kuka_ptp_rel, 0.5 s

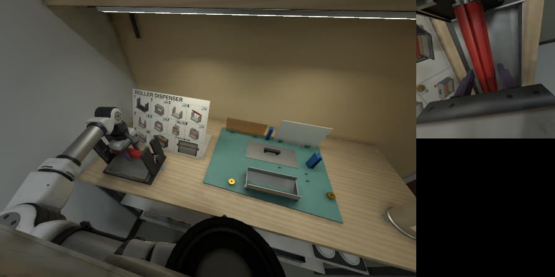R joints -100 91 90 88 89 90 102, 559 469 74, 0 0 -100, -100 0 0, 52. Torso joints 672. Base. Head 14 46. Camera 248 19 605, 67 17 -72, 24 -97 0

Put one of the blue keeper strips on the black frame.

PTP_REL {A1 0.44, A2 4.16, A3 -3.73, A4 0.14, A5 -4.04, A6 3.83, A7 -0.40}
